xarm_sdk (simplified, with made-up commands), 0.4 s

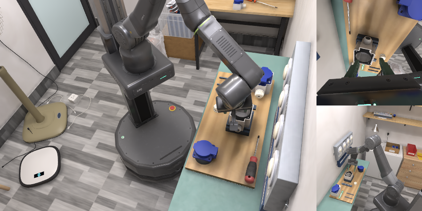R 563 136 945, -25 35 -90, -59 -80 -14, 60. Base. Camera 1000 -320 1750, -60 23 -77, 52 84 -15
arm.set_servo_cartesian([563.4, 136.4, 945.1, -171.0, 24.1, -32.7])
arm.set_gripper_position(462)
base.move(0.0, 0.0, 0.0)

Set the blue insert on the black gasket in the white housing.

arm.set_servo_cartesian([567.6, 98.4, 944.2, -167.6, 12.9, -18.2])
arm.set_gripper_position(508)
base.move(-0.1, 0.1, 0.0)
